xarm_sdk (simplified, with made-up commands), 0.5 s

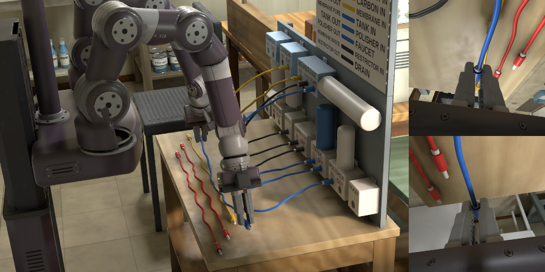R 362 -226 66, 2 -41 -91, 100 3 0, 12. L 367 293 66, 4 40 -92, -100 6 -2, 12. Base. Camera 7 -1563 903, 18 90 -40, 97 -22 -6
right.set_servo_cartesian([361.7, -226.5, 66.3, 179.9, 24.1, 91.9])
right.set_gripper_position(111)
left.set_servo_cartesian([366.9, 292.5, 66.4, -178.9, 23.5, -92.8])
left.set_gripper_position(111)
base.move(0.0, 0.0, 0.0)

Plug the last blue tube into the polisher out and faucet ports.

right.set_servo_cartesian([354.5, -231.9, 166.5, 180.1, 24.1, 106.0])
right.set_gripper_position(3)
left.set_servo_cartesian([357.9, 240.0, 165.8, -180.0, 23.4, -106.6])
left.set_gripper_position(0)
base.move(0.0, -0.1, 0.0)
